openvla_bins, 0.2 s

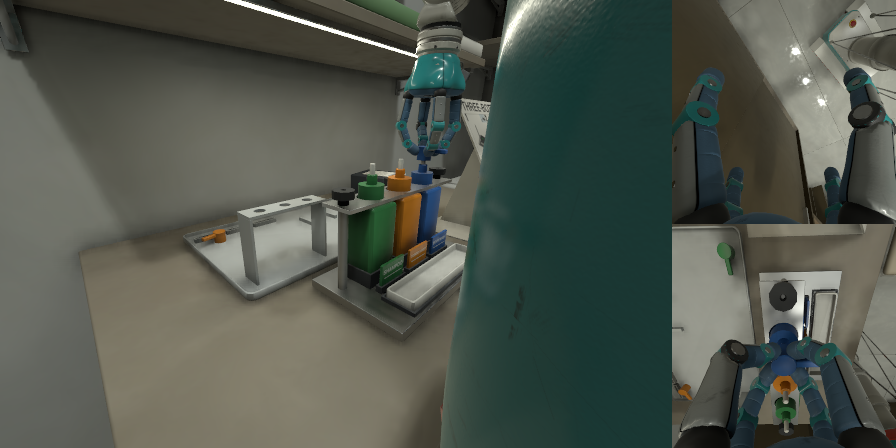R 142 -120 431, -1 94 34, -3 34 -94, 15, tips 0 -13 121, 13 0 122, 0 15 121, -16 0 122. L -445 50 -293, 0 94 35, 51 -30 81, 126, tips 0 73 123, 73 0 123, 0 -73 123, -73 0 123. Base. Head -60 20. Camera 222, 0 -94 -35

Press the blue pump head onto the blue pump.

128 132 130 128 128 128 0 128 128 128 128 128 128 128 128 128 128 128 128 128 128 128 128 128 128 255 128 128 128 128 128 128 128 128 128 128 128 128 128 128 128 128 128
